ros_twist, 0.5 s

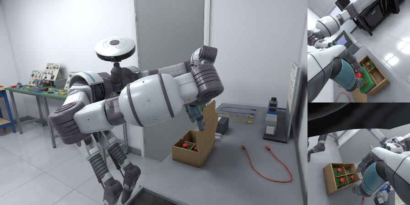R 745 -178 1122, 8 37 -93, -70 69 21, 43, tips 21 26 154, 30 89 154, 6 89 155. L 662 54 1155, 14 -1 -99, 11 99 0, 14, tips 21 -39 153, 30 -74 154, 6 -73 154. Base. Camera 997 -856 1403, -54 80 -26, 83 55 -5

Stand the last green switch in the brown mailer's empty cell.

right_twist: {linear: {x: 0.000, y: 0.000, z: 0.000}, angular: {x: 0.00, y: 0.00, z: 0.00}}
right_gripper: {position: 0.043}
right_thumb: {thumb_x: 0.000, thumb_y: 0.000, thumb_z: 0.000}
right_index: {index_x: 0.000, index_y: 0.000, index_z: 0.000}
right_middle: {middle_x: 0.000, middle_y: 0.000, middle_z: 0.000}
left_twist: {linear: {x: -0.014, y: -0.098, z: -0.173}, angular: {x: -0.01, y: 0.00, z: -0.02}}
left_gripper: {position: 0.000}
left_thumb: {thumb_x: 0.000, thumb_y: 0.000, thumb_z: 0.000}
left_index: {index_x: 0.000, index_y: 0.000, index_z: 0.000}
left_middle: {middle_x: 0.000, middle_y: 0.000, middle_z: 0.000}
cmd_vel: {linear: {x: 0.000, y: 0.000}, angular: {z: 0.000}}
